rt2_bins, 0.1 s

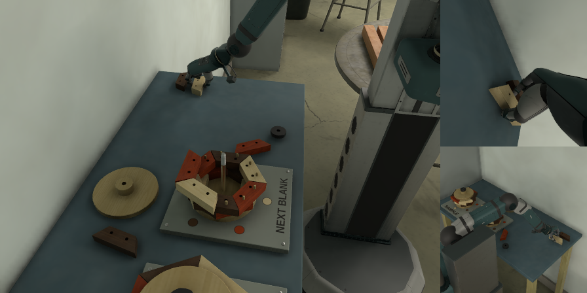R -140 -677 19, -37 -18 -91, 14 -98 14, 19, tips 15 23 125, 15 70 125, 6 44 71. Base. Camera 848 -402 631, -73 -15 -66, -19 98 -1

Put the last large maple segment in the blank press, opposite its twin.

0 129 128 128 126 140 137 244 128 128 128 128 128 128 128 128 128 128 128 128
